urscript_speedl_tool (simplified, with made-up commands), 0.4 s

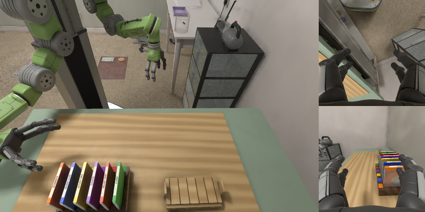R -343 479 258, 100 1 3, 3 1 -100, 126, tips 18 -72 146, 18 71 147, -18 72 147, -18 -72 147. L 5 560 749, 10 99 -4, 47 -1 88, 100, tips 18 59 147, 18 -58 147, -18 -59 147, -18 59 147. Base. Camera 662, 3 75 67, 100 -4 0

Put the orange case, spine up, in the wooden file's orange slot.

right: speedl(in_tool([0.004, -0.007, -0.002, 0.00, 0.00, 0.00]), a=5)
right: rq_move(0)
right: set_thumb([0.000, 0.000, 0.000])
right: set_index([0.000, 0.000, 0.000])
right: set_middle([0.000, 0.000, 0.000])
right: set_ring([0.000, 0.000, 0.000])
left: speedl(in_tool([0.000, -0.001, 0.000, 0.00, 0.00, 0.00]), a=5)
left: rq_move(51)
left: set_thumb([0.000, 0.000, 0.000])
left: set_index([0.000, 0.000, 0.000])
left: set_middle([0.000, 0.000, 0.000])
left: set_ring([0.000, 0.000, 0.000])
set_base([0.000, 0.000, 0.000])
